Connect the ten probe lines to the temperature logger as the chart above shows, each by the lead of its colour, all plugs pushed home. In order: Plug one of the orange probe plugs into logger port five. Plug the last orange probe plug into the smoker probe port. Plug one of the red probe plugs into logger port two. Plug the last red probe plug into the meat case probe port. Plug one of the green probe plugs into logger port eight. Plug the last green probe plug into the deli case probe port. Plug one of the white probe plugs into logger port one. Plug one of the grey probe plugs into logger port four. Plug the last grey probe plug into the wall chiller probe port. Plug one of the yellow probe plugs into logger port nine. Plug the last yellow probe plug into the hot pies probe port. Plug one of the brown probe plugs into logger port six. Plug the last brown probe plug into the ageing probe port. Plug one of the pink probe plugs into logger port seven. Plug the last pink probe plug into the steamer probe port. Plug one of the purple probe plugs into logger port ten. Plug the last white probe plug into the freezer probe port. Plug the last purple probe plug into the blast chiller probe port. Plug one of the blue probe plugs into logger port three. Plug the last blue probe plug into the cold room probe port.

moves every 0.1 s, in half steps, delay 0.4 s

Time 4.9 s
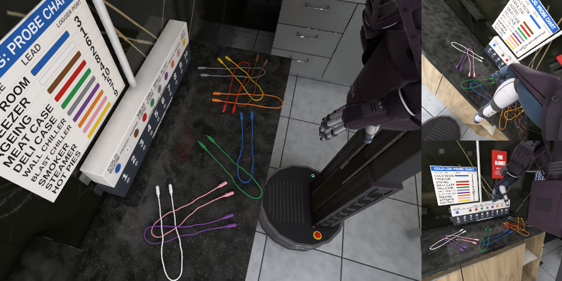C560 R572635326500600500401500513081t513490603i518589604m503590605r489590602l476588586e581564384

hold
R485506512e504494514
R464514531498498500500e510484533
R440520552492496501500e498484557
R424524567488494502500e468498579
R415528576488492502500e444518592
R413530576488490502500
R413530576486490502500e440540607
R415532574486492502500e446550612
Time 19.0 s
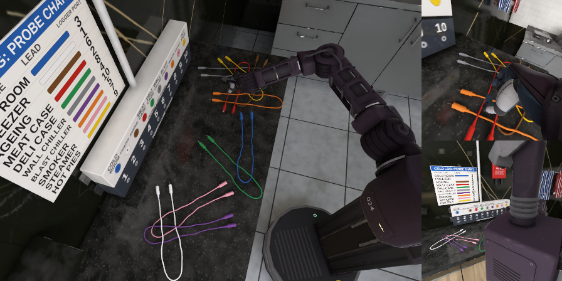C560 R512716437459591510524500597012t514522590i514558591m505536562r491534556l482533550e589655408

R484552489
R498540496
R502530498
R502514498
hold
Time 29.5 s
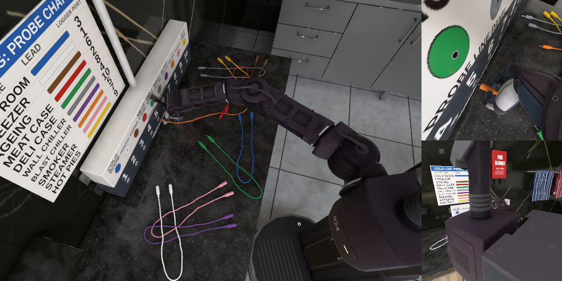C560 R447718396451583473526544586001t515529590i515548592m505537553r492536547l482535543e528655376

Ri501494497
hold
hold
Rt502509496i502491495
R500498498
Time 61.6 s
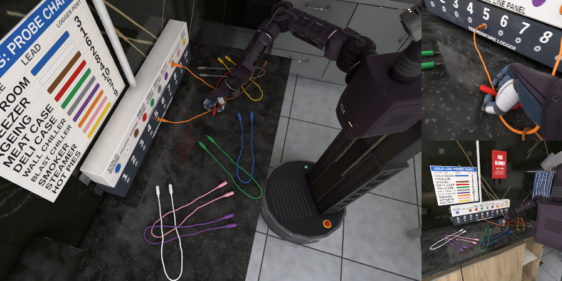C560 R495732417492591458401499517012t514522590i514557590m505536562r492534556l482533550e563660474

hold
Ri499502502
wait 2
R502506498510500492500
R502506498521500487500
R504506498518500489500
R508508498
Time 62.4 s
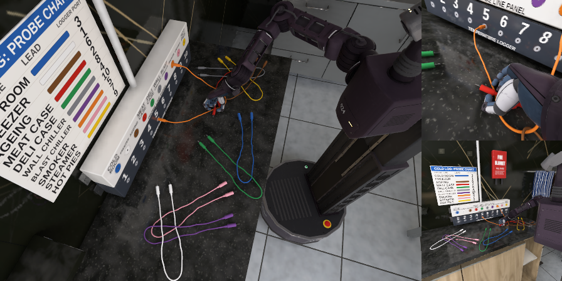C560 R495731418492591458401499517012t514522590i514557592m505536562r492534556l482533550e563660474

R504508500
R498508502
R498508500
R504508500
hold
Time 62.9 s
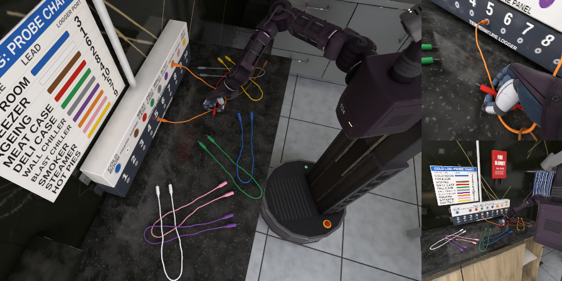C560 R495731418497594467402503517013t514522590i514558592m505536562r492534556l482533550e561658472

hold
hold
hold
Ri499503502
hold
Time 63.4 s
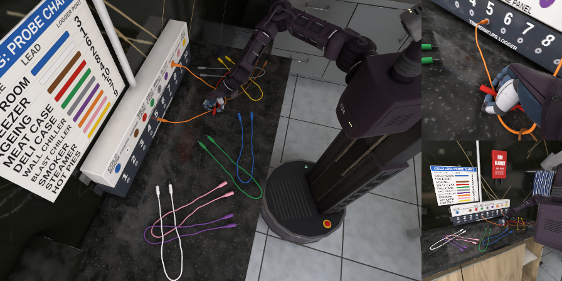C560 R495731418497594467402503517012t514522590i514557591m505536562r492534556l482533550e560658472

hold
R504506500t500505500i500496501
R504504500
Ri500497500
Ri500501500
Rt500502498i501495498r500500499
Rt501510495i502487495m500500498r500500498l500500498
Rt502517490i504481489m500500497r500500497
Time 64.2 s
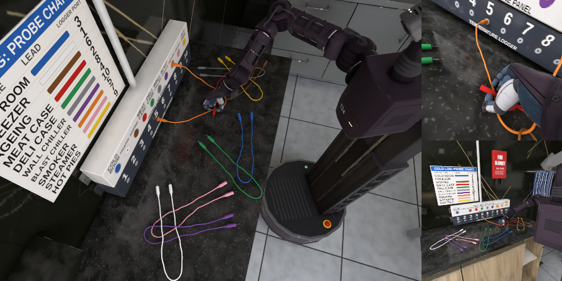C560 R495731418497595467402503517008t514525590i514555592m505536562r492534556l482533550e560658472

Rt503518490i504482489l501500498
Ri504483490m500500497r500500498l501500498
Rr500500498
Rt502517490i504482489m500500497r500500498l500500498
Rt502518489i504481488r500500498l500500498
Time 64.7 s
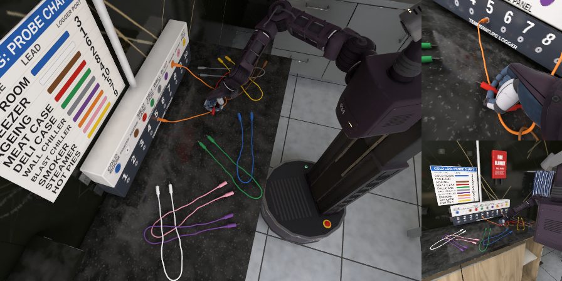C560 R495732418498595468402503517000t515530588i515549589m505536560r492534554l482533548e560658472

Rt502517490m500500497r500500498
Ri504482489r500500498l500501498
Rt502516491i504483490m500500498r500501498
Rt501514492i503484491m500501498
Ri503484492l500501499
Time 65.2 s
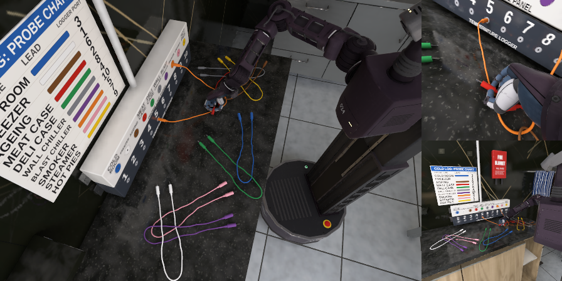C560 R495732418498595468402503517000t515531588i515549590m505536556r492533551l483533546e560658472

Rt501513493i503485492m500501499r499501499
hold
Rt501512494i502486493
R502498496r500501499l500501500
R502480496
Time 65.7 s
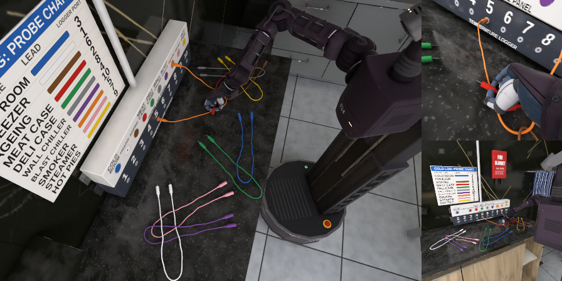C560 R495731418498595468402503517000t515531589i516549591m505537553r492534548l482534543e560658472

R506460494i501486492
R522442491
R543436486
R555442482
R557456482
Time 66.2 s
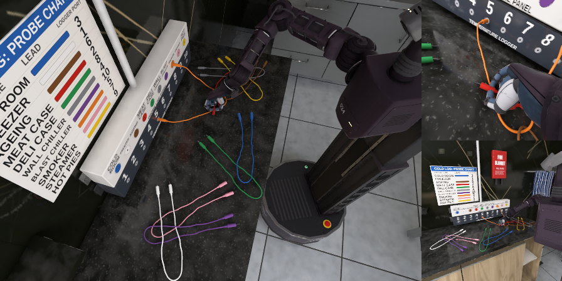C560 R496730418498595468402504517000t514531590i517549591m505538553r492536547l482535543e561657472

R549468482
R539478486
R522488491
hold
hold
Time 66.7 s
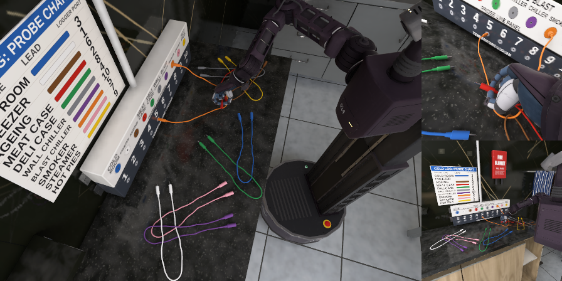C560 R505717415497595468402503518000t514530590i517549591m505538553r492536547l482535543e567653477

hold
hold
B501501501
B504504509
B509511522
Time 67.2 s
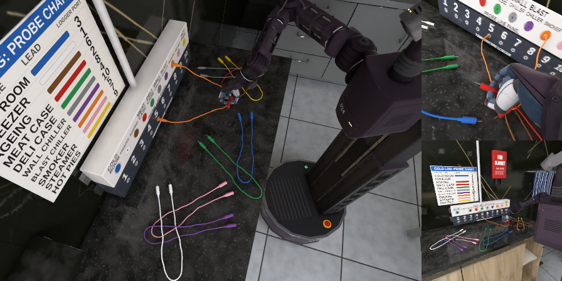C560 R510714413498595468402503517000t514530590i517549591m505538553r492536547l482535543e569652478

R498500494 B515519538
B521527552
B525533564
B528538572
B529539576
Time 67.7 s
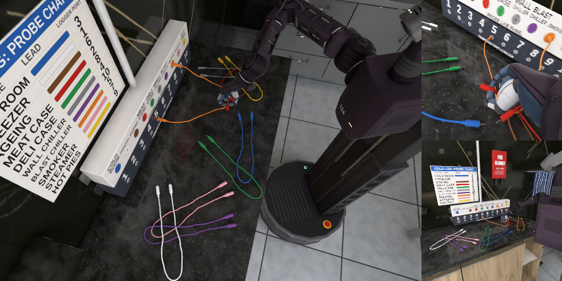C560 R509714409498594467401503515000t514530590i517549591m505538553r492536547l482535543e565652475

B529540577
B528538574
B526535568
B523530558
B518523545
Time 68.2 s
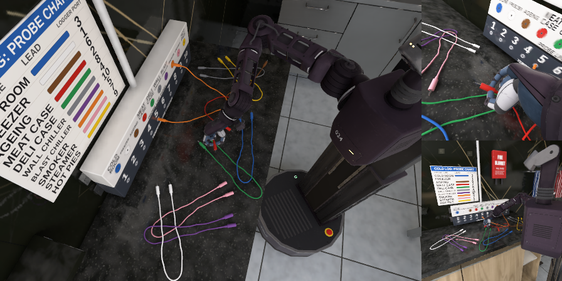C560 R495714360506595468400504492000t514530590i517549591m505538553r492536547l482535543e536652438

B513516531
B506507515
hold
hold
hold
